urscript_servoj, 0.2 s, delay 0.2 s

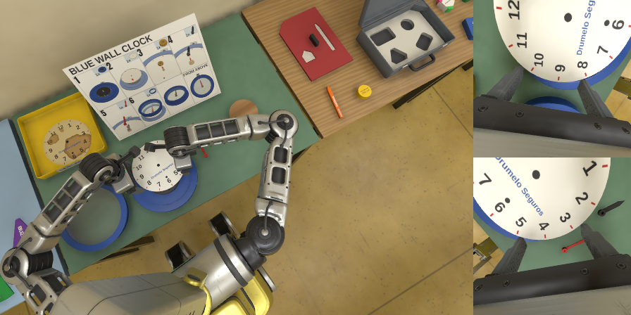R joints 79 49 -73 119 -93 95 1, 388 -159 82, 5 9 -99, 93 -37 2, 90. L joints 84 18 -79 94 -93 94 -20, 428 7 83, -1 -10 -100, -100 9 0, 90. Torso joints 317. Base. Camera 114 -180 961, 19 -14 -97, -58 -81 0
servoj([1.3726, 0.8563, -1.2720, 2.0832, -1.6289, 1.6588, 0.0098]) # right
rq_move(47) # right
servoj([1.4694, 0.3188, -1.3787, 1.6430, -1.6179, 1.6458, -0.3509]) # left
rq_move(46) # left
set_torso([0.317])
set_base([0.000, 0.000, 0.0000])

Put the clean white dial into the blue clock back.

servoj([1.3229, 0.8277, -1.3033, 2.2076, -1.6877, 1.6283, 0.2542]) # right
rq_move(48) # right
servoj([1.4265, 0.3829, -1.4010, 1.7407, -1.6373, 1.6188, -0.4333]) # left
rq_move(47) # left
set_base([0.000, 0.000, -0.0001])
